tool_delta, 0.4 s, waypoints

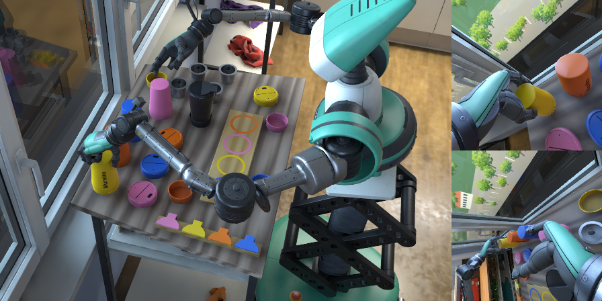R -120 1121 1417, -22 6 -97, -75 63 21, 95, tips 15 -9 124, 24 101 126, 6 103 126, -10 40 66, -21 39 60. L -279 1217 1100, 0 100 0, 97 0 -24, 54, tips 15 -13 124, 25 -82 125, 6 -82 125, -10 -40 63, -21 -39 57. Base. Camera 1333, 4 72 69, 100 -5 0

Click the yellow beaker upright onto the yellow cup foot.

R502504502503506502501t500499500i500502500m500501500r500500500l500500500 L519507413499515490485t506444477i497532493m499531489r500499496l500500497
